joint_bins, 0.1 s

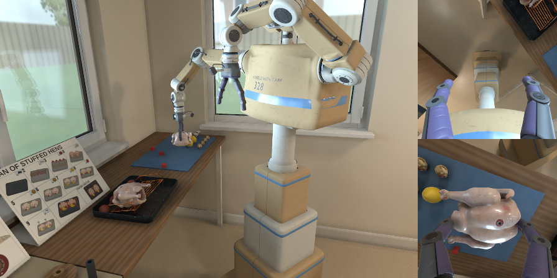R joints -23 99 -31 83 -37 16 33, 172 -653 147, -1 3 -100, 55 83 2, 109, tips 0 -64 147, 0 61 147. L joints 132 -11 -96 90 -74 41 -75, 284 -21 453, 0 0 -100, 0 -100 0, 126, tips 0 75 146, 0 -74 147. Torso joints 667. Base. Camera 912 791 659, -52 -80 -32, -83 55 -3

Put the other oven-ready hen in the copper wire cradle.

131 126 130 126 121 127 144 191 128 128 128 128 128 128 128 128 128 128 128 128 128 255 128 128 128 128 128 128 128 128 128 128
